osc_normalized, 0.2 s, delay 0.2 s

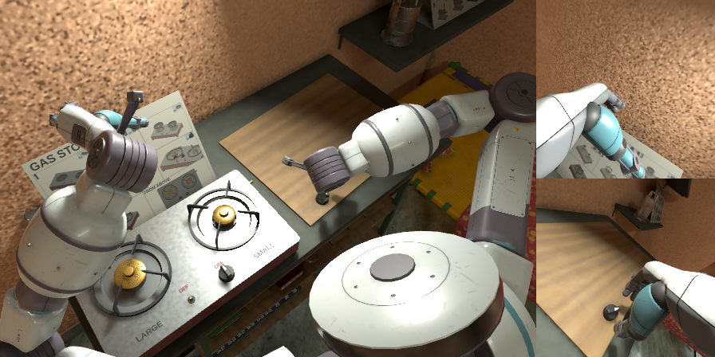R 564 -201 81, 0 1 -100, 51 -86 -1, 57, tips 21 19 153, 30 97 155, 6 97 154. L 737 279 412, 70 -38 -61, -55 -83 -11, 119, tips 21 13 152, 30 -130 154, 6 -130 154. Camera 64 254 1013, 52 -27 -81, -44 -90 2

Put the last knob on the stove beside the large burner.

[0.000, 0.000, 0.000, 0.000, 0.000, 0.000, 0.04, 0.000, 0.000, 0.000, 0.000, 0.000, 0.000, 0.000, 0.000, 0.000, 0.000, 0.001, 0.000, 0.000, 0.000, 0.000, -1.00, 0.000, 0.000, 0.000, 0.000, 0.000, 0.000, 0.000, 0.000, 0.000]
